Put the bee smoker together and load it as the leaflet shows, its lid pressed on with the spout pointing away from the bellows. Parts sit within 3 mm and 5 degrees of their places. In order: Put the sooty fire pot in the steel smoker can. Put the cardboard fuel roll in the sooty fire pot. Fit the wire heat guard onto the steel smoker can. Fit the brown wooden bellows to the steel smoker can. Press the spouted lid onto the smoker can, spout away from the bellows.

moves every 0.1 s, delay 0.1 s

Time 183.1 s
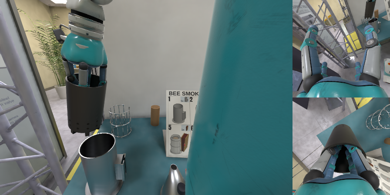C521 R462519313472595511591523534019t500494627i515500629m500526631r484500629e532436342 L390496168494514599596475510126t500573623i573500623m500427623r427500623e450533109 E440520

Rm500573473
hold
hold
hold
Rm500574473
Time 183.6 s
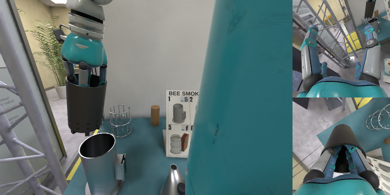C521 R462519313472595511591523534018t500494627i515500629m500526631r484500629e532436342 L390496168494514599596475510126t500573623i573500623m500427623r427500623e450533109 E440520

hold
hold
hold
hold
Rm500570473
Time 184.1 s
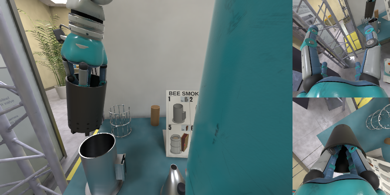C521 R462519313472595511591523534021t500494627i515500629m500529632r484500629e532436342 L390496168494514599596475510126t500573623i573500623m500427623r427500623e450533109 E440520

Ri581500479
hold
Ri580500479m500570474
hold
Rm500570474
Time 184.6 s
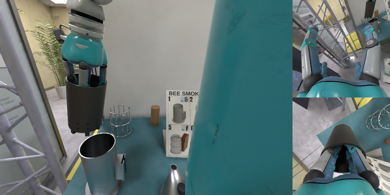C521 R462519313472595511591523534020t500494627i516500630m500528631r484500629e532436342 L390496168494514599596475510126t500573623i573500623m500427623r427500623e450533109 E440520

Ri578500479
hold
Rm500571475
hold
hold
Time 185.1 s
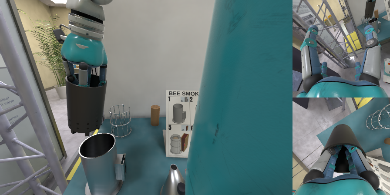C521 R462519313472595511591523534019t500494627i514500629m500527631r484500629e532436342 L390496168494514599596475510126t500573623i573500623m500427623r427500623e450533109 E440520

hold
hold
hold
hold
Ri581500480
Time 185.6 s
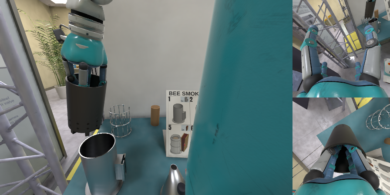C521 R462519313472595511591523534020t500494627i514500629m500527631r484500629e532436342 L390496168494514599596475510126t500573623i573500623m500427623r427500623e450533109 E440520

Rm500569475
Ri580500479
hold
Ri576500478
hold
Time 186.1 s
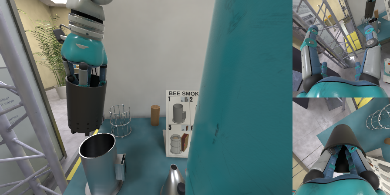C521 R462519313472595511591523534017t500494627i515500629m500524630r484500629e532436342 L390496168494514599596475510126t500573623i573500623m500427623r427500623e450533109 E440520

Ri579500480m500573475
hold
Rm500574475
hold
Rm500574474
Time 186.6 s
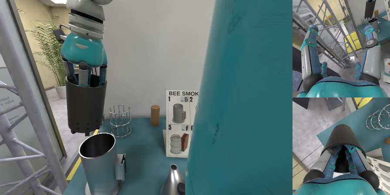C521 R462519313472595511591523534020t500494627i515500629m500527631r484500629e532436342 L390496168494514599596475510126t500573623i573500623m500427623r427500623e450533109 E440520

hold
hold
Rm500570474
Rm500569474
Rr419500478
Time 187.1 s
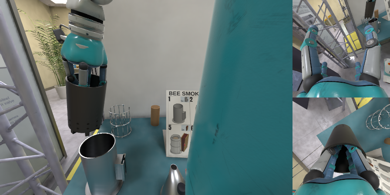C521 R462519313472595511591523534022t500494627i515500629m500529632r484500629e532436342 L390496168494514599596475510126t500573623i573500623m500427623r427500623e450533109 E440520

Rm500568474
Ri578500480
Rm500570475r424500477
Rr427500477
hold
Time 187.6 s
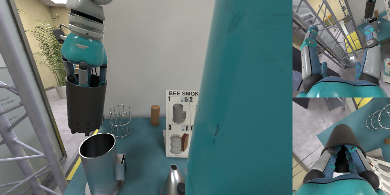C521 R462519313472595511591523534017t500494627i514500629m500525631r480500631e532436342 L390496168494514599596475510126t500573623i573500623m500427623r427500623e450533109 E440520

Rm500572475r427500478
Ri580500480m500573475r424500480
hold
Rm500574475r421500481
Ri581500480m500573474
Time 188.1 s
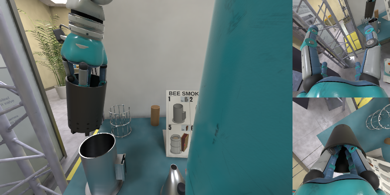C521 R462519313472595511591523534019t500494627i513500628m500526631r485500629e532436342 L390496168494514599596475510126t500573623i573500623m500427623r427500623e450533109 E440520

Rm500573474
Ri582500480r421500480
hold
Ri581500479m500570473
Rm500569473
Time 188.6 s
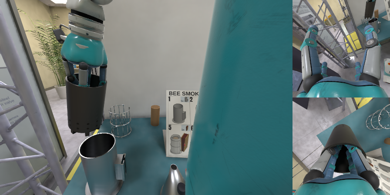C521 R462519313472595511591523534022t500494627i516500630m500529632r484500629e532436342 L390496168494514599596475510126t500573623i573500623m500427623r427500623e450533109 E440520

hold
Rm500570474
Rr421500479
Ri580500479m500572475
Rm500574475
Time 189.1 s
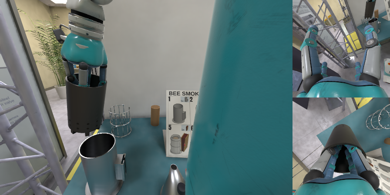C521 R462519313472595511591523534017t500494627i515500629m500524630r485500629e532436342 L390496168494514599596475510126t500573623i573500623m500427623r427500623e450533109 E440520

hold
Ri579500479m500573474
Rr420500479
Ri578500479
hold
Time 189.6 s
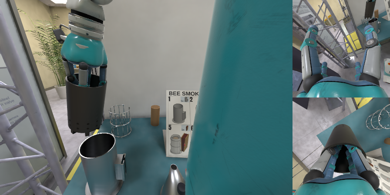C521 R462519313472595511591523534021t500494627i516500630m500529632r484500629e532436343 L390496168494514599596475510126t500573623i573500623m500427623r427500623e450533109 E440520

Rm500569473
Ri579500480m500569474
Rm500569474
hold
Ri580500480
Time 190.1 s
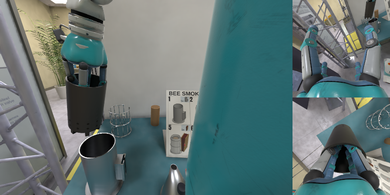C521 R462519313472595511591523534018t500494627i514500629m500525631r484500629e532436343 L390496168494514599596475510126t500573623i573500623m500427623r427500623e450533109 E440520

hold
Rm500573475
hold
Rm500574474
hold
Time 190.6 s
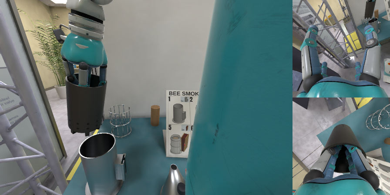C521 R462519313472595511591523534019t500494627i515500629m500526631r484500629e532436343 L390496168494514599596475510126t500573623i573500623m500427623r427500623e450533109 E440520

hold
hold
hold
hold
hold
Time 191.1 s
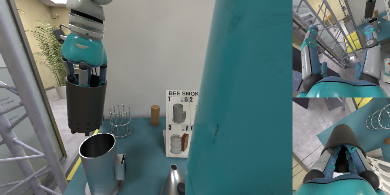C521 R462519313472595511591523534019t500494627i515500629m500526631r484500629e532436343 L390496168494514599596475510126t500573623i573500623m500427623r427500623e450533109 E440520

hold
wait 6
Rm500573473
hold
hold
hold
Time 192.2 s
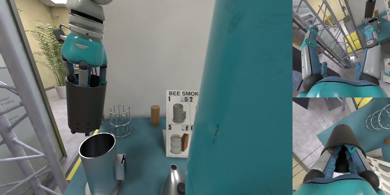C521 R462519313472595511591523534019t500494627i516500630m500527631r485500629e532436343 L390496168494514599596475510126t500573623i573500623m500427623r427500623e450533109 E440520

hold
Rm500572473
Ri579500480
Rr422500479
hold
hold
hold
Ri577500480
Rr420500480
Rr420500479
Rr420500479
hold
Ri580500481
Rm500572474
Ri581500480
hold
hold
hold
Rm500569474r422500479
hold
Ri581500479m500569474r423500479
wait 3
Ri581500479r422500480
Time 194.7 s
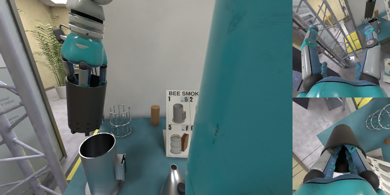C521 R462519313472595511591523534018t500494627i515500629m500525631r484500629e532436343 L390496168494514599596475510126t500573623i573500623m500427623r427500623e450533109 E440520

hold
hold
hold
Rm500573474
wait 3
Rm500573474
hold
Rm500573474
Rm500573473r421500479
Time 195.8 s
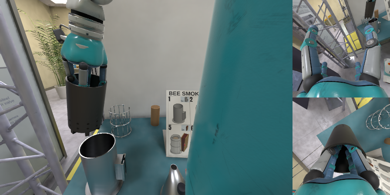C521 R462519313472595511591523534020t500494627i515500629m500527631r484500629e532436343 L390496168494514599596475510126t500573623i573500623m500427623r427500623e450533109 E440520

hold
Ri579500479
hold
hold
hold
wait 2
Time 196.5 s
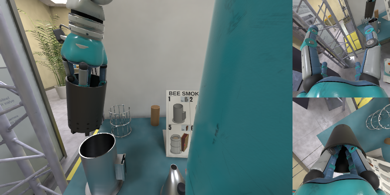C521 R462519313472595511591523534019t500494627i514500629m500526631r484500629e532436343 L390496168494514599596475510126t500573623i573500623m500427623r427500623e450533109 E440520

hold
Ri581500479
hold
hold
hold
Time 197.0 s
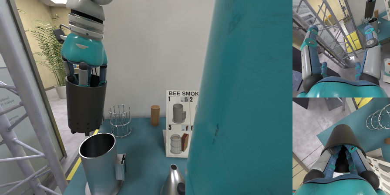C521 R462519313472595511591523534019t500494627i514500629m500526631r484500629e532436343 L390496168494514599596475510126t500573623i573500623m500427623r427500623e450533109 E440520

hold
hold
hold
Ri582500479
hold
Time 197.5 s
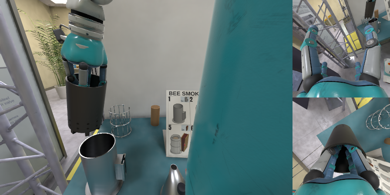C521 R462519313472595511591523534019t500494627i515500629m500526631r484500629e532436343 L390496168494514599596475510126t500573623i573500623m500427623r427500623e450533109 E440520

hold
hold
Ri575500478
Ri574500478m500573473r420500479
Ri574500479
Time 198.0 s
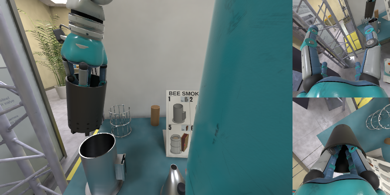C521 R462519313472595511591523534019t500494627i517500630m500526631r484500630e532436343 L390496168494514599596475510126t500573623i573500623m500427623r427500623e450533109 E440520

Ri576500480
Rr424500478
Ri577500481
Rr426500478
hold
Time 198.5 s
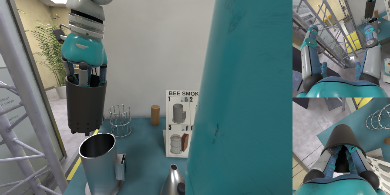C521 R462519313472595511591523534020t500494627i516500630m500527631r483500630e532436343 L390496168494514599596475510126t500573623i573500623m500427623r427500623e450533109 E440520

Ri576500481m500572473r423500480
hold
R501498502
R502496505501501500500
R504494509502503500500
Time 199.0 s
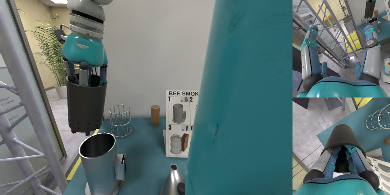C521 R463519314472595511591523534020t500494627i514500629m500527631r483500630e533436343 L390496168494514599596475510126t500573623i573500623m500427623r427500623e450533109 E440520

R506491514503504500500e509493498
R507489518503505500500m500571474e513491497
R509487520503506500500r424500480e516492498
R511486523504507500500i578500481e519492499
R514484525504508501500i579500481m500570474e521492498
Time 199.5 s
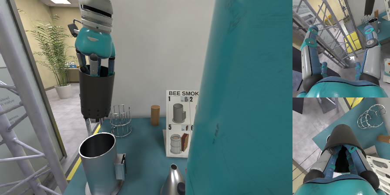C521 R467513325474594520594521525021t500494627i513500628m500528631r484500629e541432342 L390496168494514599596475510126t500573623i573500623m500427623r427500623e450533109 E440520

R516483526503509501500r424500480e525493498
R518482526502510501500e526495498
R520482526501510501500i581500481e528497498
R521483525501510501500r421500481e529500499
R522485522499510501500i581500480r419500481e529503500
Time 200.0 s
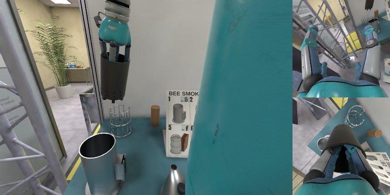C521 R477504340476593527597523508019t500494627i514500629m500527631r487500628e556430341 L390496168494514599596475510126t500573623i573500623m500427623r427500623e450533109 E440520

R523488518497510501500m500570475e529506500
R522490515496510502500r418500481e528510501
R521493511494509502500r419500479e527513503
R519496507493507501500e524515504
R516499503492505501500m500572475r424500478e520519506
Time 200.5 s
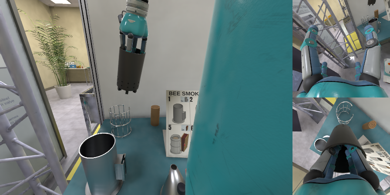C521 R489500347477595522596525489018t500494627i515500629m500525631r482500630e572436342 L390496168494514599596475510126t500573623i573500623m500427623r427500623e450533109 E440520

R512501499490504502500e517522507
R509503495489502502500e513522507
R506505491489500501500m500572474r423500479e508523509
R502505487489498500500e504524511
R500505485489496500500e499525511
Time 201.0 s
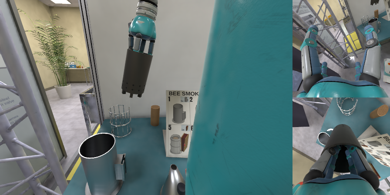C521 R493503343476597502595525482018t500494627i515500629m500525631r483500630e578449347 L390496168494514599596475510126t500573623i573500623m500427623r427500623e450533109 E440520

R498505483490495500500m500573474e496523511
R496504481490494499500m500574474e492520511
R495503480491493499500e489518510
R494503480492492499500m500575474e487517510
R494502480493491499500e486514509
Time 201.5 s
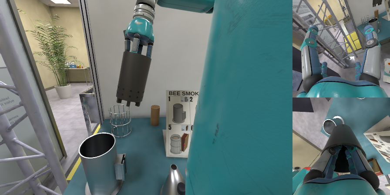C521 R491506332478596482597520490019t500494627i515500629m500526631r483500630e574461353 L390496168494514599596475510126t500573623i573500623m500427623r427500623e450533109 E440520

R495500481494491499500m500574473e485509507
R496500482495492498500e486509507
R496499484495493498500m500570472e486507506
R497499486496494498500m500569472e487506505
R498499489498494499500m500568473e490505504
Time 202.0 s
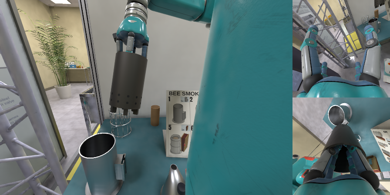C521 R488507323485594470599516503020t500494627i515500629m500527631r483500630e566465357 L390496168494514599596475510126t500573623i573500623m500427623r427500623e450533109 E440520

R499499491498495499500e493503503
R500498493498497499500e494500501
R500498496499498499500
hold
Rm500574474
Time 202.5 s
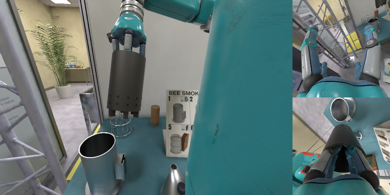C521 R488506320489594467599515508017t500494627i515500629m500525630r483500630e563466358 L390496168494514599596475510126t500573623i573500623m500427623r427500623e450533109 E440520

hold
Rm500575474
hold
Rm500573473r423500480
hold
Rm500568473
Rm500568473
Rr425500479
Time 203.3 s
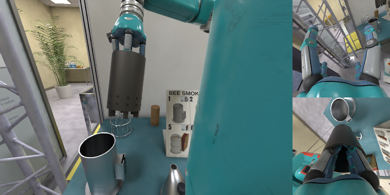C521 R488506320488594467599515508021t500494627i515500629m500528631r481500630e563466358 L390496168494514599596475510126t500573623i573500623m500427623r427500623e450533109 E440520

Rm500569474r426500479
Rm500572475r426500480
hold
Rm500574475r422500481
hold
Rm500573474
Rr421500480
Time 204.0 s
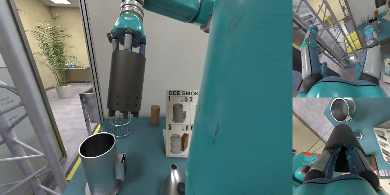C521 R488506320488594467599515508018t500494627i515500629m500525631r485500629e563466358 L390496168494514599596475510126t500573623i573500623m500427623r427500623e450533109 E440520

hold
Rm500574474
Rm500574473
Rr421500479
hold
Rm500572473
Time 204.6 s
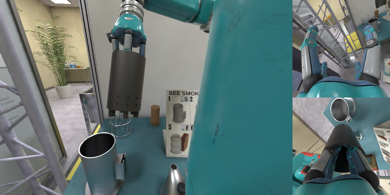C521 R488506320488594467599515508020t500494627i515500629m500527631r484500629e563466358 L390496168494514599596475510126t500573623i573500623m500427623r427500623e450533109 E440520

hold
Rm500572473
hold
Rm500570473
hold
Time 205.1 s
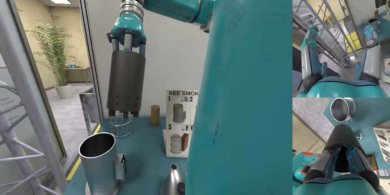C521 R488506320488594467599515508019t500494627i515500629m500526631r483500630e563466358 L390496168494514599596475510126t500573623i573500623m500427623r427500623e450533109 E440520

Rm500572474
Rm500573474
hold
Ri579500480
hold
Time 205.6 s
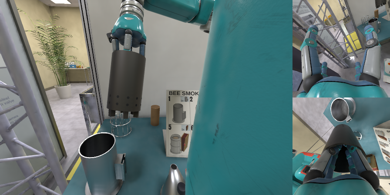C521 R488506320488594467599515508019t500494627i515500629m500527631r483500630e563466358 L390496168494514599596475510126t500573623i573500623m500427623r427500623e450533109 E440520

hold
hold
hold
hold
hold
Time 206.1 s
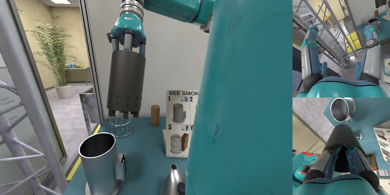C521 R488506320488594467599515508020t500494627i515500629m500527631r483500630e563466358 L390496168494514599596475510126t500573623i573500623m500427623r427500623e450533109 E440520

hold
R496502498502499500500
R490507496504498500500
R480514492508495499500
R472520489512492498500r423500479
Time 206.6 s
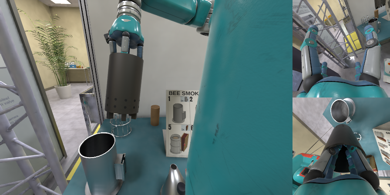C521 R484509319489595471598514511020t500494627i515500629m500527631r483500630e554471360 L390496168494514599596475510126t500573623i573500623m500427623r427500623e450533109 E440520

R465524487514491497500
R464525487514491497500
R470521488512492498500
R477516490510494498500
R485511494507496498500r421500479
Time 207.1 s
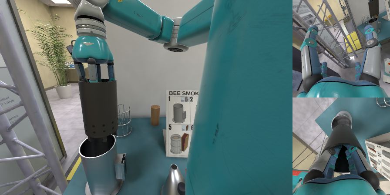C521 R467522313498600494596504529020t500494627i515500629m500527631r485500629e524482358 L390496168493514599596475510126t500573623i573500623m500427623r427500623e450533109 E440520

R491506496503497499500i578500480r420500479
R496502498501499500500m500571474
hold
hold
Ri581500481
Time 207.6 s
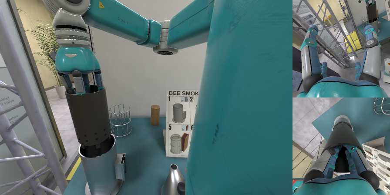C521 R463525312499600499595501532018t500494627i513500628m500525631r482500630e520483357 L390496168494514599596475510126t500573623i573500623m500427623r427500623e450533109 E440520

hold
Ri581500480m500573474
Rr423500478
Rm500574474
hold
